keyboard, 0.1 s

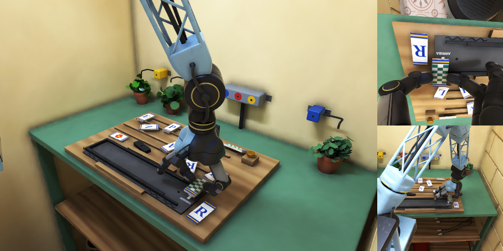R 29 454 569, -1 99 12, -76 -9 64, 27, tips 0 -27 158, 30 109 168, 0 23 160, -30 109 169. Camera 1330, 0 45 89, 100 -1 0

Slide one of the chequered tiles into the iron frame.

> a8 r1 s1 x15
